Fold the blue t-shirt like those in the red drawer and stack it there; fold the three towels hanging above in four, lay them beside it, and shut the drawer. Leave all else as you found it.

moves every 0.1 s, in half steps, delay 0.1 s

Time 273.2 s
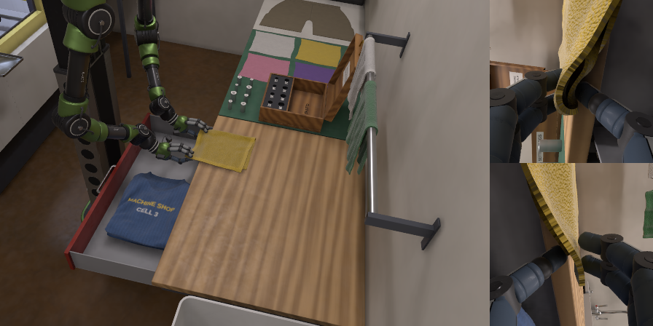C545 R469824576599504484503400499008t500489646i512514647m488514647e370749536 L483824619596507474493600502006t500511647i512489648m488489648e407751698

Rt500506500i500495500m500495500 Li500508499
Rt500506500i500495500m500495500 Lt500490496i500507497m500507497
Rt500507500i500494500m500494500 Lt500480491i500514493m500514494
Rt500506499i500493499m500494500 Lt500472484i500520489m500521490
Rt500503498i500491498m500493499 Lt500471483i500522488m500522489
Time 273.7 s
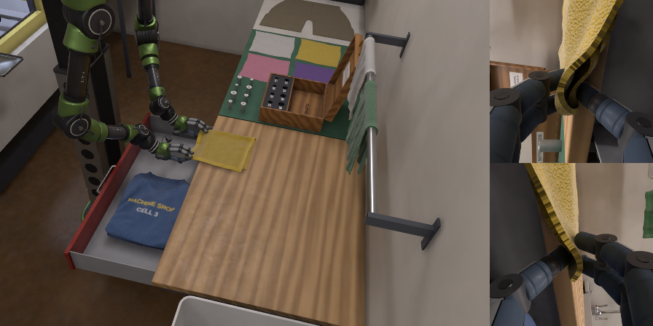C545 R468824576599504485503400499000t500494648i512511648m488509648e370748536 L483824619596507474493600502003t500510647i512491648m488490647e407751698

Ri500495498m500491499
Rt500514493i500489495m500490495
Rt500524487i500483491m500484491
Rt500531481i500477488m500479487
Rm500479488
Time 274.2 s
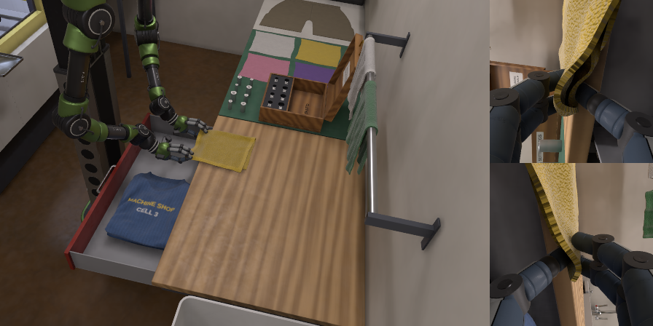C545 R469824576599504485503400499000t500494646i512509647m488506647e370748536 L483824619596507474494600502002t500509646i512491647m488491647e407751698

Rt500529483
Rt500528483
R500496500500502502500 L500496500500500502500
R500486502499502506500 L498486502503500505500
R500472502500500510500 L498472502504500509500
R500458502501500516500 L497458505504500511500
R500446502502500520500 L493448506503500516500
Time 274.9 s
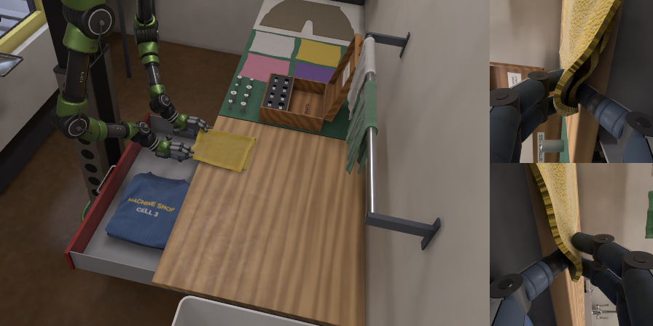C545 R469821576598507484507400499000t500495646i512509647m488506647e369748535 L483821619596510474490599503001t500509646i512491647m488491646e406750699

R500436502503500524500 L491438504504500520500m500520490
R498430502503500526500 L489432504505500523500
R497428505504500528500 L487428505507500525500
R493430506504500528500 L483430506508500527500
R493434506503500526500 L481434506507500525500
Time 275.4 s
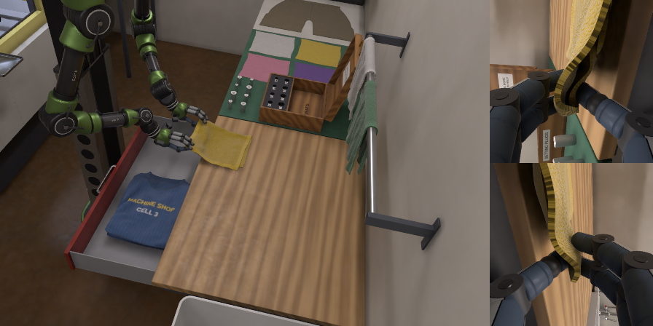C545 R468808577595526484525403496000t500495646i512508647m488505647e361744533 L480809620593526475475597507001t500510646i512491647m488491646e402747706

R491442504503500524500 L482442504505500523500
R491452504504500520500 L484452503504500520500
R493466504503500514500 L488466502503500514500
R496480501 L492480502
hold
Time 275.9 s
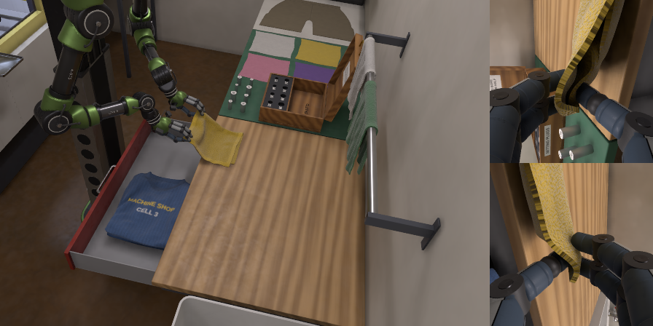C545 R467798578590540485539408494000t500495646i512508647m488505647e356743533 L477799621588540476461592510001t500510646i512492647m488492646e399745709

hold
hold
R498490500500500502500 L498490500502500502500
R495482503501500504500 L494480501503500505500
R491470504502500508500 L491468504502500508500
R489462504502498510500 L487460505502500510500
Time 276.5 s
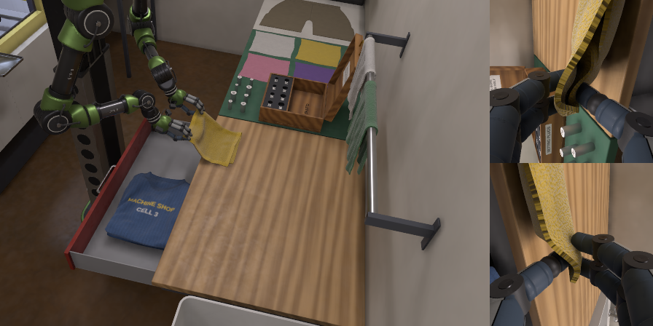C545 R466797578590541485541409494000t500495646i512508647m488505647e356743533 L476797621588542477460591511001t500510646i512492647m488492646e399745710

R483454506503498514500 L481454506503500514500
R479450507503500516500 L475450509505500515500
R471450508502500518500 L470452511506500517500
R465456509502500518500 L462456512506500517500
R457466511502500518500 L455468511504500518500
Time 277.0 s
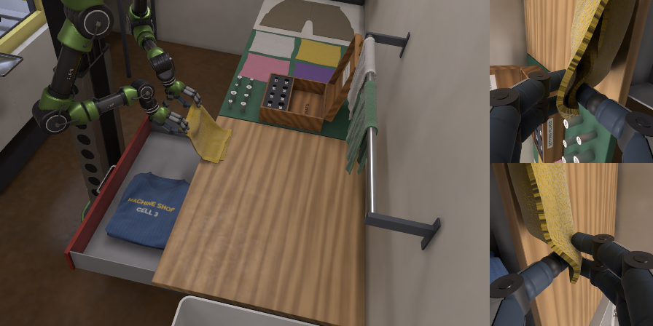C545 R462788579586550486549413492000t500495646i512508647m488505647e355742533 L472788623583550478451586514001t500510646i512492647m488492646e398744711

R452478512503500516500 L447478511503500516500
R446486514503500516500 L445486512503500514500
R444492514503500514500 L443490512504500511500
R441494512501500512500 L444494514504500511500
R441498512501500512500 L444496514504500511500
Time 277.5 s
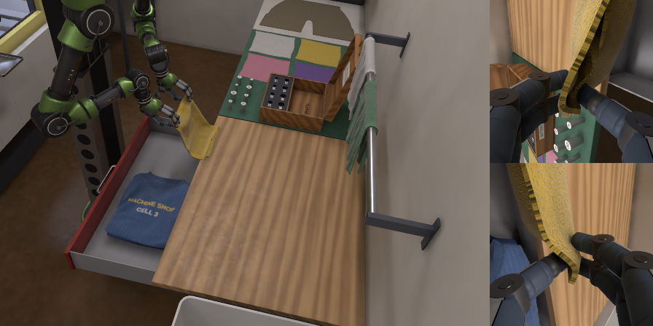C545 R453783581580559488558419491000t500495646i512508647m488505647e357740526 L463783625578559479443581515001t500510646i512492647m488492646e402742716

R443502512502500510500 L444502514502500512500
R445510512502500510500 L445510512502500510500
R449520511502500508500 L449522511502500508500
R453530510501500506500 L453530510502500508500
R461536508501500506500 L459536509
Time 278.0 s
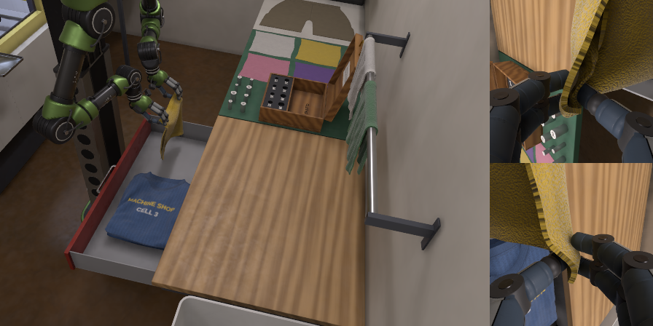C545 R441784584575565488564424490000t500495646i512508647m488505647e365738516 L451784628573565480437576517000t500510646i512492646m488492646e412740721

R467538507 L467538507501500506500
R475534505501500504500 L475534505
R480528504501500504500 L480528504501500504500
R488518502
hold
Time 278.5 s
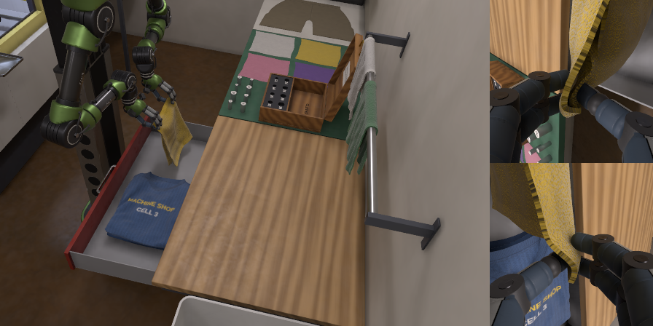C545 R434791585573567489567426489000t500495646i512508647m488505647e373737510 L444791629571568481435574518000t500510646i512492646m488492646e420739723

R496502501
hold
hold
hold
hold
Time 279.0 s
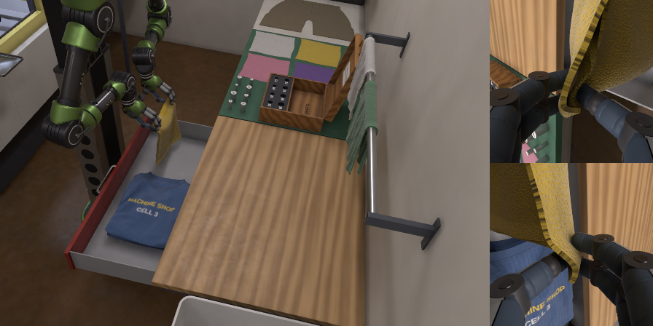C545 R433793586572568489567427489000t500495646i512508647m488505647e373737510 L443792629570568481434573518000t500510646i512492646m488492646e420739723

L498500500
hold
hold
hold
hold
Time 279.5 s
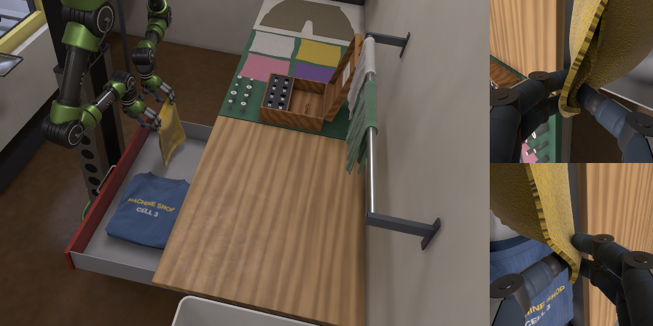C545 R433793586572568489567427489000t500495646i512508647m488505647e373737510 L442793629570568481434573518000t500510646i512492646m488492646e420739723

hold
hold
hold
hold
hold
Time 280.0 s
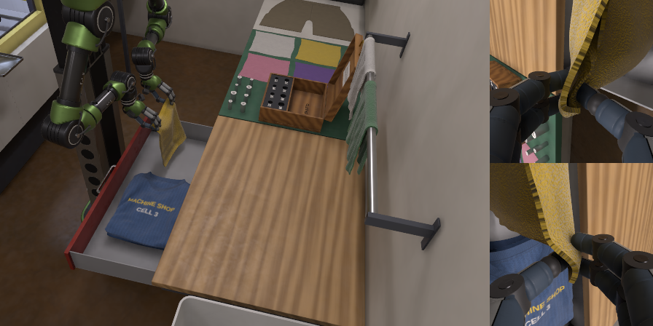C545 R433793586572568489567427489000t500495646i512508647m488505647e373737510 L442793629570568481434573518000t500510646i512492646m488492646e420739723

hold
hold
hold
hold
hold
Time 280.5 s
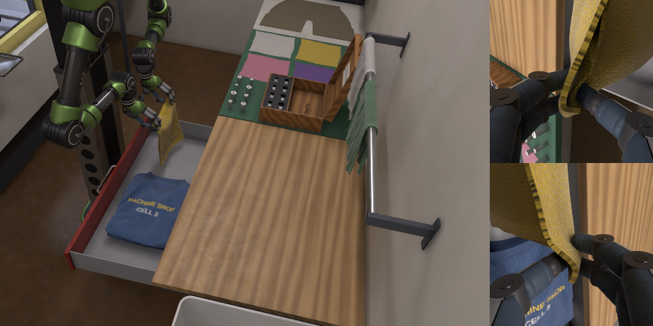C545 R433793586572568489567427489000t500495646i512508647m488505647e373737510 L442793629570568481434573518000t500510646i512492646m488492646e420739723

hold
hold
hold
hold
hold
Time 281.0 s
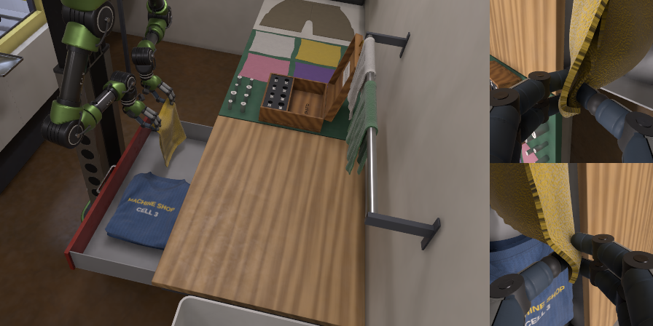C545 R433793586572568489567427489000t500495646i512508647m488505647e373737510 L442793629570568481434573518000t500510646i512492646m488492646e420739723

hold
hold
hold
hold
hold
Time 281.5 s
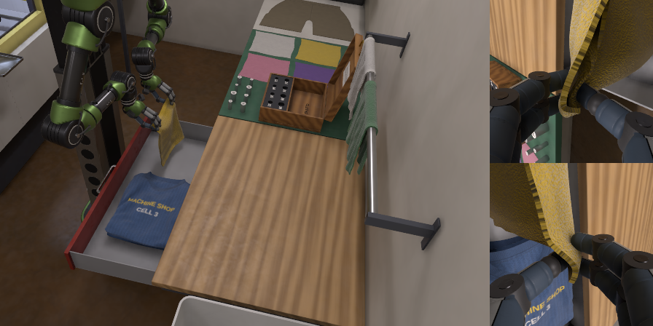C545 R433793586572568489567427489000t500495646i512508647m488505647e373737510 L442793629570568481434573518000t500510646i512492646m488492646e420739723

hold
hold
hold
hold
hold
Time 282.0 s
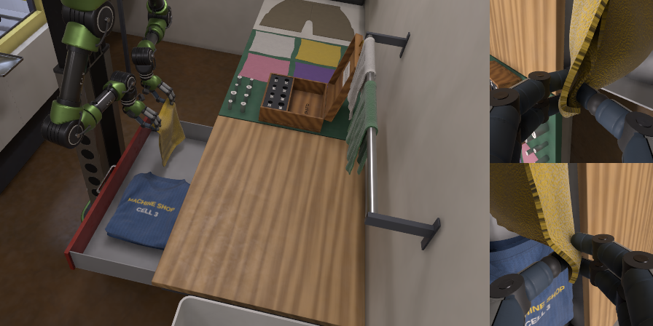C545 R433793586572568489567427489000t500495646i512508647m488505647e373737510 L442793629570568481434573518000t500510646i512492646m488492646e420739723

hold
hold
hold
hold
hold
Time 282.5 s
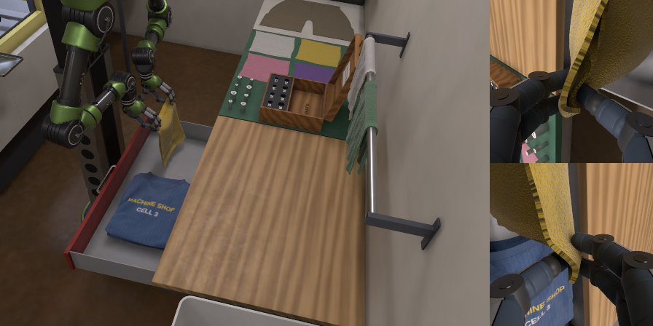C545 R433793586572568489567427489000t500495646i512508647m488505647e373737510 L442793629570568481434573518000t500510646i512492646m488492646e420739723

hold
hold
hold
hold
hold
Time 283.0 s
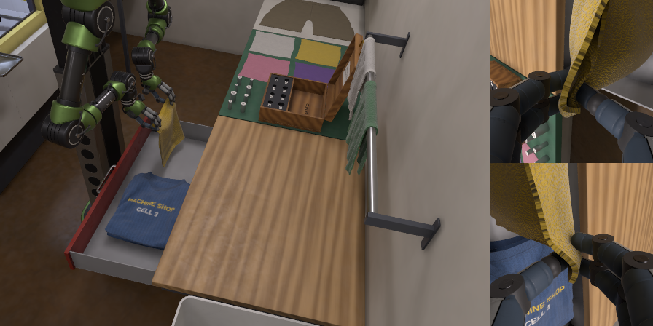C545 R433793586572568489567427489000t500495646i512508647m488505647e373737510 L442793629570568481434573518000t500510646i512492646m488492646e420739723

hold
hold
hold
hold
hold
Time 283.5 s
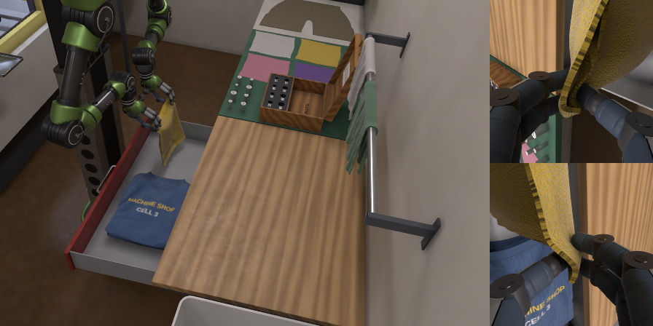C545 R433793586572568489567427489000t500495646i512508647m488505647e373737510 L442793629570568481434573518000t500510646i512492646m488492646e420739723

hold
R500506500 L500508500
R502516500 L502516500
R506526499 L504526499
R508532498 L506534499
R512538498498500500500 L512540498
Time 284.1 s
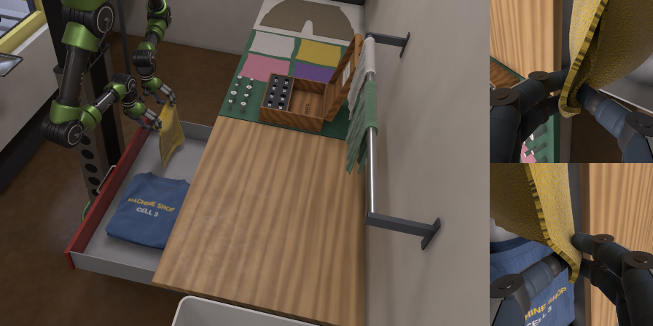C545 R434796586572568489567427489000t500495646i512508647m488505647e372737511 L443795629570568481434573518000t500510646i512492646m488492646e420739723

R518542496 L516544499
R523542495 L524544497
R529540494500500502500 L527540494500500502500
R533538493 L533536493
R537534492 L537534492
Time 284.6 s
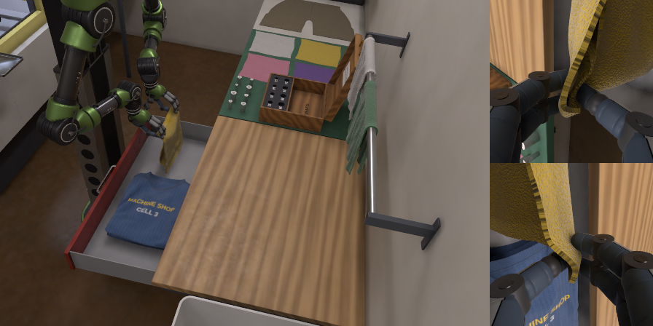C545 R438804585572569488568427490000t500495646i512508647m488505647e367739516 L447804628570569481434573518000t500510646i512492646m488492646e414740721

R539532492 L540532494
R539532492 L539530492
R541530491500500502500 L539530492500500502500
R539532492 L541530491
R539532492 L539532492
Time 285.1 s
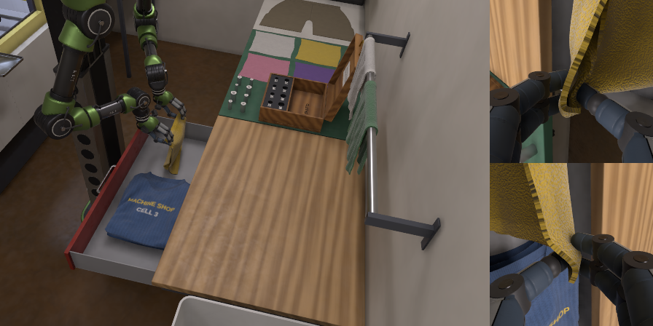C545 R446811583571569488568428489000t500495646i512508647m488505647e360742527 L456811627570569481433572518000t500510646i512492646m488492646e404743715

R539532492 L539534492
R539532490 L539532492500500502500
R541532491500500502500 L539532492
R539532492 L541532491
R539532492 L539532492
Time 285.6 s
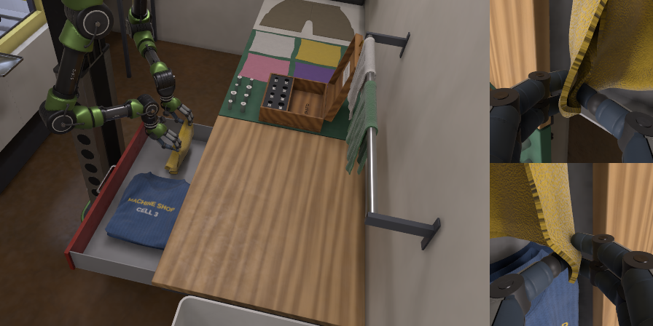C545 R455818581571570489569429489000t500495646i512508647m488505647e359745537 L464818625569570481432571518000t500510646i512492646m488492646e398746707

R539532492 L539532492500500502500
R539534492 L538534494
R535536493500500502500 L535536493
R531538493 L531538493
R520538496500500500500 L520538496
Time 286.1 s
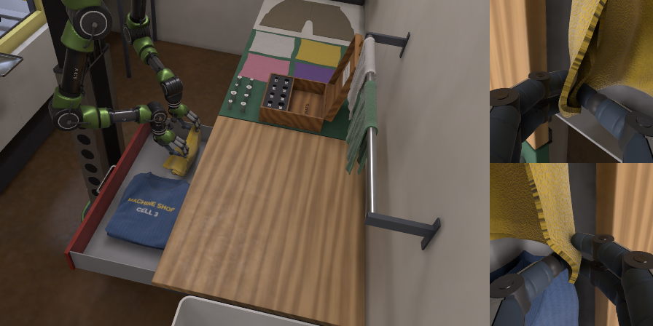C545 R462824580570570489570429489000t500495646i512508647m488505647e362748546 L471825623568571481432571518000t500510646i512492646m488492646e397749698

R506536499500500498500 L506536499500500498500
R484530503499500496500 L484530503499500496500
R465522507499500494500 L465522507499500494500
R455518510498500492500 L453520512498500492500
R451520510498500492500 L452520512498500492500
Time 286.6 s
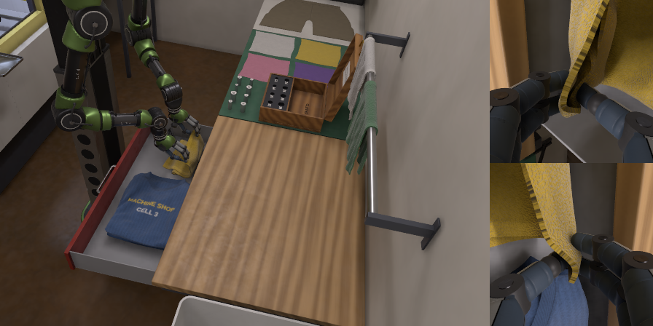C545 R462832580572569488568428489000t500495646i512508647m488505647e364749546 L471832623570569481433572518000t500510646i512492646m488492646e399750697

R453524508498500492500 L453522510498502492500
R455526510500498492500 L455526510498500492500
R457530509500498490500 L459530509496500493500
R459534509500500490500 L461534508496500491500
R463536508500500490500 L463538510496502493500
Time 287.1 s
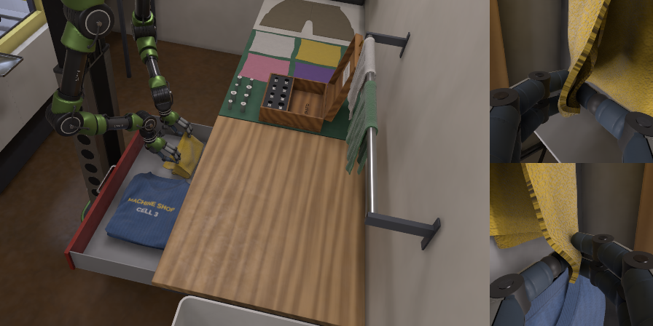C545 R452837582576564488563423490000t500495646i512508647m488505647e364747537 L461837625574564480438577517000t500510646i512492646m488492646e403748704

R465540507498500492500 L465540507498502492500
R471540506498500492500 L469540507498500492500
R475538505499500494500 L474536503498500492500
R480532504499500494500 L480532504499500494500
R486526503 L486526503
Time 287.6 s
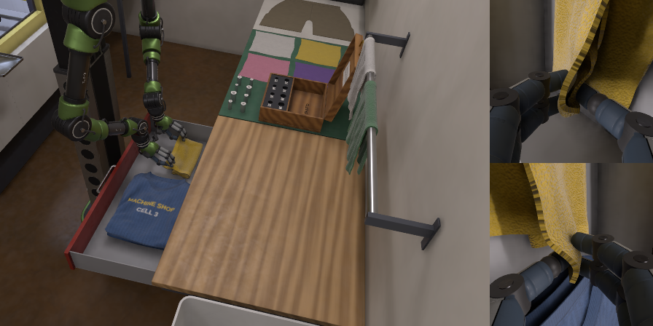C545 R446845583580559487558419491000t500495646i512508647m488505647e372747531 L455845627578559479443581516000t500510646i512492646m488492646e412748706

R490516502 L492516502498500498500
hold
R498502500
hold
hold
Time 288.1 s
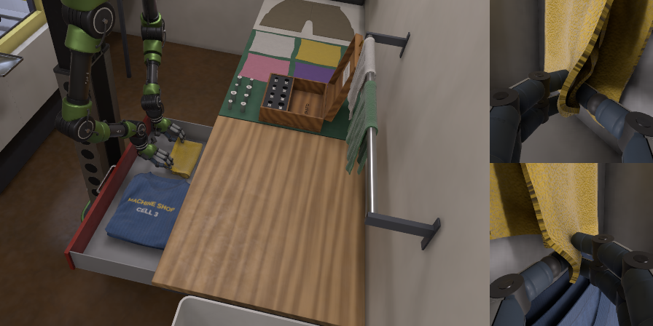C545 R444848583580558487557419491000t500495646i512508647m488505647e375748531 L454848627579558478444582515000t500510646i512492647m488492646e414749704

R500490500 L500490500502500502500
R502478500500500502500 L502478500
R502462500501500504500 L502462500503500503500
R503452497501500506500 L502450500501500506500
R504440499501500506500 L502440500502500508500
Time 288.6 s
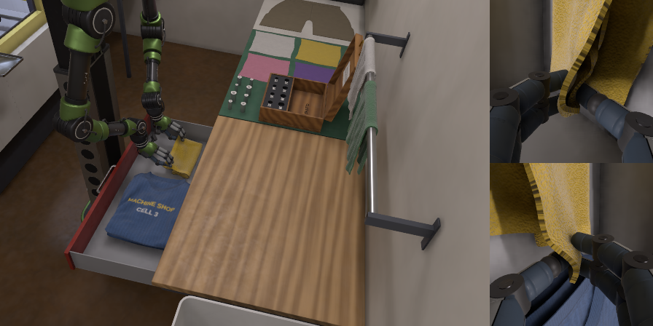C545 R445844583579559487559419491000t500495646i512508647m488505647e373747530 L454844627578559479443581516000t500510646i512492646m488492646e413748706

R502434500502500508500 L502434502504500507500
R500430500502500508500 L502430500504500507500
R500428500502500508500 L500428500504500507500
R498428498501500506500 L498428500502500508500
R496428501501500504500 L494428501
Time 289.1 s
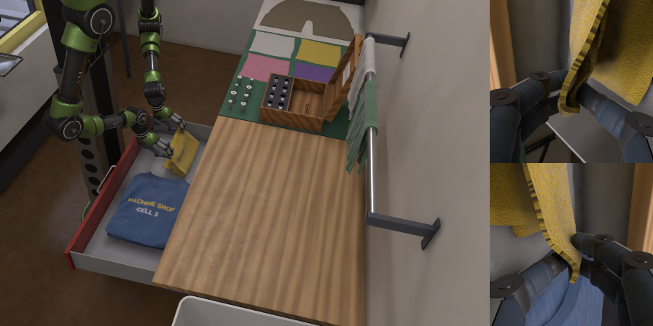C545 R445830583576564488563423490000t500495646i512508647m488505647e367744527 L454830627574564480438577517000t500510646i512492646m488492646e409745711

R490430502501500504500 L492428502501500504500
R488430502 L486430503501500504500
R484432503501500504500 L484432503
R480432504 L480432504501500504500
R478432505501500504500 L478432505
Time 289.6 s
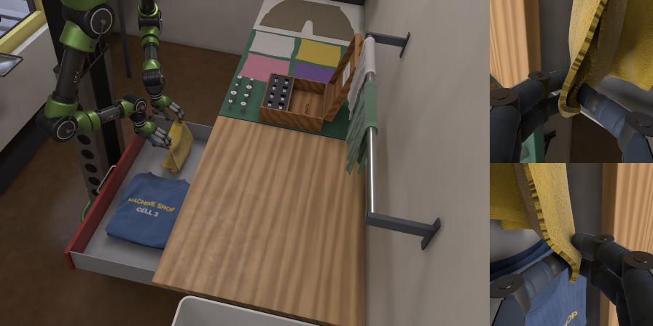C545 R443815584574566489565425489000t500495646i512508647m488505647e364741523 L452815627572567480436575518000t500510646i512492646m488492646e408743717

R477432505 L477432505503500503500
R473434506 L473434506
R469436507 L471436508
R465440507 L465440507
R461442508 L461442508
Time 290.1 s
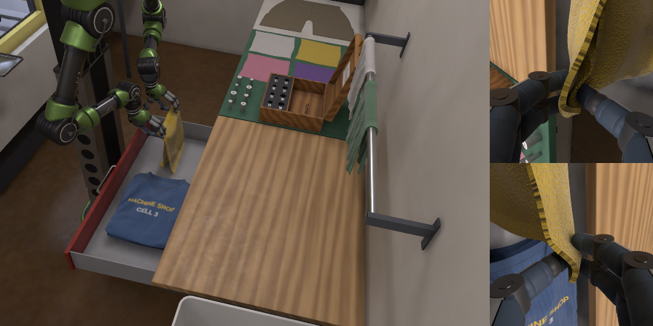C545 R437802585573567489567426489000t500495646i512508647m488505647e367738515 L446802629571568481435573519000t500510646i512492646m488492646e414740721

R457446509 L457444509
R455448510 L455448510
R455452510 L455452510
R457458509 L457458509
R463466508 L463466508
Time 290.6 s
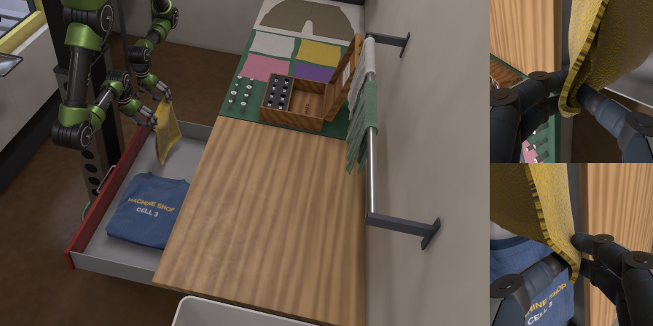C545 R428791587573567489566426489000t500495646i512508647m488505647e381736507 L437791631571568481435573519000t500510646i512492646m488492646e428739722

R469474507 L469476507
L478484505
R488492502
R496498501500500502500
hold
